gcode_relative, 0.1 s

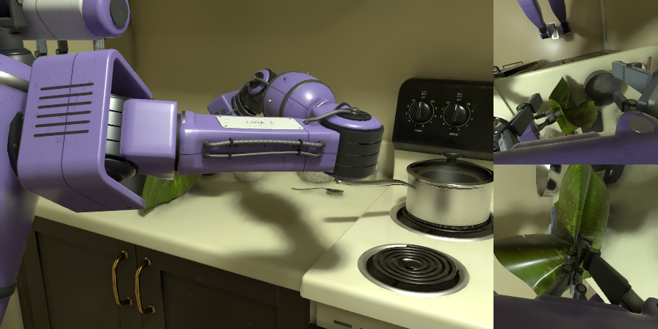R 560 6 155, -1 83 -56, 1 -56 -83, 0. L 352 145 342, 0 0 -100, 0 100 0, 128. Camera -377 -715 452, 82 50 -29, 52 -86 -2

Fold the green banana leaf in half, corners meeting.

T1 G91 G1 X0.1 Y-15.8 Z-8.6 A-0.5 B-0.1 C0.0 S0.0
T2 G91 G1 X0.0 Y-0.1 Z0.0
